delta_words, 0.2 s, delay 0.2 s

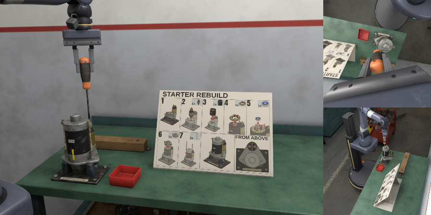R -246 115 886, 0 100 -1, -96 0 -28, 31. Camera 495, -1 27 96, 100 2 0

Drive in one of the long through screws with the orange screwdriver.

R right 2 away 3 ccw 56 close 9
